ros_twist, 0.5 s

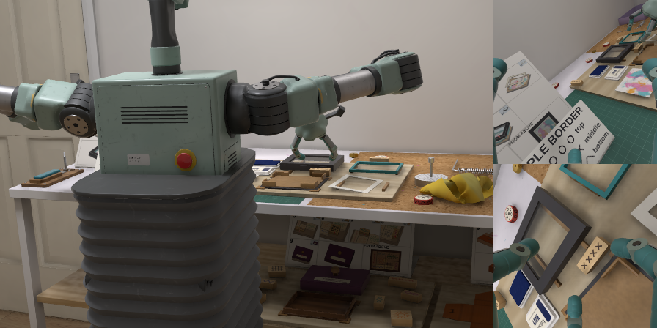R 540 -243 897, 64 -6 -77, -76 7 -64, 83, tips 0 -49 147, 43 25 146, -43 25 146. L 434 317 1029, 65 -75 -10, -74 -66 11, 142, tips 0 82 147, 71 -41 147, -71 -41 147. Base. Camera -1410 -550 1313, 94 25 -22, 25 -97 -5

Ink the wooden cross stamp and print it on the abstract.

right_twist: {linear: {x: 0.044, y: -0.003, z: -0.070}, angular: {x: 0.00, y: 0.00, z: 0.00}}
right_gripper: {position: 0.083}
right_thumb: {thumb_x: 0.000, thumb_y: 0.000, thumb_z: 0.000}
right_index: {index_x: 0.000, index_y: 0.000, index_z: 0.000}
right_middle: {middle_x: 0.000, middle_y: 0.000, middle_z: 0.000}
left_twist: {linear: {x: 0.000, y: 0.000, z: 0.000}, angular: {x: 0.00, y: 0.00, z: 0.00}}
left_gripper: {position: 0.142}
left_thumb: {thumb_x: 0.000, thumb_y: 0.000, thumb_z: 0.000}
left_index: {index_x: 0.000, index_y: 0.000, index_z: 0.000}
left_middle: {middle_x: 0.000, middle_y: 0.000, middle_z: 0.000}
cmd_vel: {linear: {x: 0.000, y: 0.000}, angular: {z: 0.000}}
